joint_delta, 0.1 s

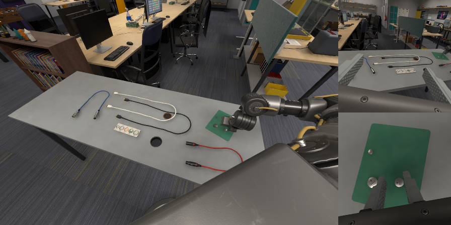R joints 27 78 -50 130 -75 -54 -7, 371 -515 51, 41 -33 -85, -64 -76 -1, 32. L joints 4 62 27 95 -67 43 -139, 480 459 321, 52 -85 -7, -85 -51 -13, 110. Torso joints 809. Base. Head -24 49. Camera 121 -32 642, 60 -27 -75, -41 -91 0

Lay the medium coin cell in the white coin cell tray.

R494501498493507498495500 L500500499499500500499500 B500500500 E501500
